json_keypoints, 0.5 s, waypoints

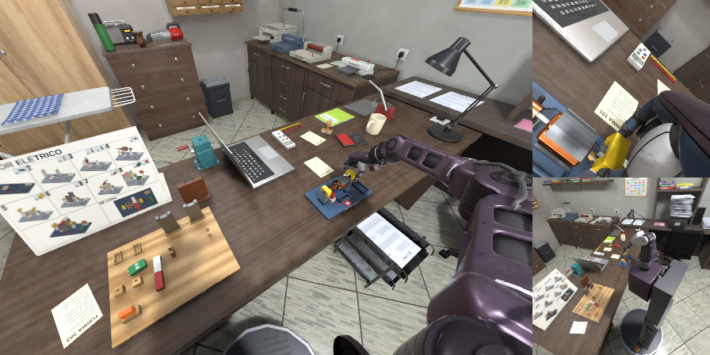R 558 -446 111, 0 -1 -100, 95 31 0, 19, tips 14 18 104, 14 60 106, 5 38 52, -8 36 47, -19 35 42. Base. Head -13 46. Camera 130 -21 614, 68 -15 -72, -22 -98 0
{"arm": {"points": [558.2, -445.2, 231.2, 539.7, -452.0, 111.2, 576.7, -440.0, 111.1], "thumb": [14.0, 17.5, 104.3], "index": [13.8, 60.4, 105.6], "middle": [5.4, 37.8, 52.3], "ring": [-8.3, 35.8, 47.0], "little": [-18.5, 35.2, 42.4]}, "base": [0.0, 0.0, 0.000], "head": [-0.219, 0.799]}

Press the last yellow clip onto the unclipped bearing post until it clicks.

{"arm": {"points": [558.3, -444.4, 226.9, 547.1, -448.8, 106.9, 569.6, -441.5, 106.9], "thumb": [17.0, 35.5, 99.3], "index": [14.8, 41.4, 99.6], "middle": [5.4, 37.8, 52.2], "ring": [-8.4, 35.5, 47.3], "little": [-18.2, 35.2, 42.3]}, "base": [-0.1, 0.0, 0.000]}
